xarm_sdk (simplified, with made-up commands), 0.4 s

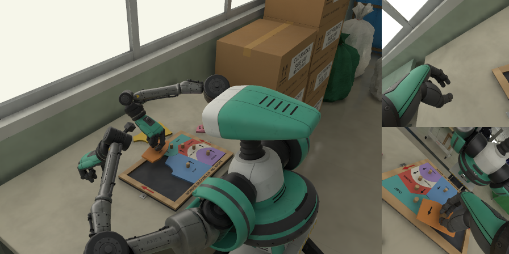R 518 -39 79, 0 -1 -100, -99 -17 0, 6, tips 16 36 124, 24 57 125, 6 57 126, -10 43 57, -22 41 51. L 504 257 130, 0 0 -100, -97 -26 1, 22, tips 15 -29 125, 24 -66 126, 6 -66 125, -10 -40 66, -22 -39 60. Base. Camera -221 767 891, 48 -68 -55, -81 -59 1
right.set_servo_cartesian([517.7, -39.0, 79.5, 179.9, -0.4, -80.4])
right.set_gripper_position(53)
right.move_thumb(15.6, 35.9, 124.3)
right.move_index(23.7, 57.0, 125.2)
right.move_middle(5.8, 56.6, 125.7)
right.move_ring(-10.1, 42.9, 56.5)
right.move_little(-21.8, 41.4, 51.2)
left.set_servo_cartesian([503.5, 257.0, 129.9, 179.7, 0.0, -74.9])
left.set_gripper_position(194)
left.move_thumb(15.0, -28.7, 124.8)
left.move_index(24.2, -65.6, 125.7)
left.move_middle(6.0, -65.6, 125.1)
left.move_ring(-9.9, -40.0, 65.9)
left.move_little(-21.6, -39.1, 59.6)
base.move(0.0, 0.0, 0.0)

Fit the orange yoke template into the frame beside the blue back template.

right.set_servo_cartesian([508.2, 4.8, 56.3, 180.3, 0.3, -95.1])
right.set_gripper_position(0)
right.move_thumb(16.2, 44.0, 122.0)
right.move_index(22.9, 53.4, 124.3)
right.move_middle(6.4, 52.9, 123.4)
right.move_ring(-10.2, 43.2, 56.4)
right.move_little(-21.4, 41.5, 51.2)
left.set_servo_cartesian([503.0, 257.0, 130.3, 179.7, -0.1, -74.9])
left.set_gripper_position(198)
left.move_thumb(14.9, -28.8, 124.8)
left.move_index(24.2, -65.7, 125.7)
left.move_middle(6.0, -66.0, 125.3)
left.move_ring(-10.0, -40.0, 66.0)
left.move_little(-21.0, -39.2, 58.8)
